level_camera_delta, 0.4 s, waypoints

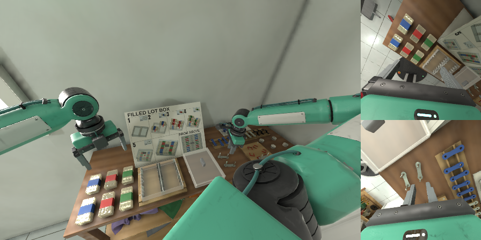R 278 516 447, 0 100 0, 7 0 100, 28. L -260 353 277, 0 100 0, 73 0 69, 110. Base. Camera 588, 0 58 82, 100 0 0

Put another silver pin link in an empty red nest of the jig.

R473515501500506500500 L500500500500500500500 B500500500
